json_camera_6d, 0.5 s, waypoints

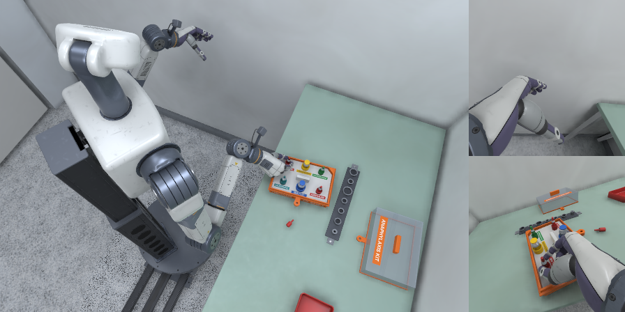R 205 19 1231, 63 -10 77, 58 72 -38, 6, tips 16 33 124, 16 62 125, 7 45 65, -10 42 57, -22 41 52. L -110 -437 1284, 75 41 52, -17 88 -45, 96, tips 15 12 123, 21 -106 124, 4 -106 125, -13 -107 122, -28 -104 102. Base. Camera 1171, -2 -46 -89
{"right": {"position": [0.205, 0.019, 1.231], "rotation": [0.513, -0.688, -0.513, 0.581, 0.719, -0.382], "gripper": 0.006, "thumb": [0.016, 0.033, 0.124], "index": [0.016, 0.062, 0.125], "middle": [0.007, 0.045, 0.065], "ring": [-0.010, 0.042, 0.057], "little": [-0.022, 0.041, 0.052]}, "left": {"position": [-0.110, -0.437, 1.284], "rotation": [0.641, -0.247, -0.726, -0.170, 0.878, -0.448], "gripper": 0.096, "thumb": [0.015, 0.012, 0.123], "index": [0.021, -0.106, 0.124], "middle": [0.004, -0.106, 0.125], "ring": [-0.013, -0.107, 0.122], "little": [-0.028, -0.104, 0.102]}, "base": [0.000, 0.000, 0.000]}

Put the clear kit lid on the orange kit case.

{"right": {"position": [0.205, 0.016, 1.227], "rotation": [0.513, -0.688, -0.513, 0.581, 0.719, -0.382], "gripper": 0.010, "thumb": [0.016, 0.030, 0.124], "index": [0.015, 0.064, 0.125], "middle": [0.006, 0.044, 0.071], "ring": [-0.010, 0.040, 0.063], "little": [-0.022, 0.039, 0.057]}, "left": {"position": [-0.110, -0.437, 1.284], "rotation": [0.641, -0.247, -0.726, -0.170, 0.878, -0.448], "gripper": 0.096, "thumb": [0.015, 0.012, 0.123], "index": [0.021, -0.106, 0.124], "middle": [0.004, -0.107, 0.125], "ring": [-0.013, -0.107, 0.122], "little": [-0.028, -0.104, 0.103]}, "base": [0.000, 0.000, 0.000]}
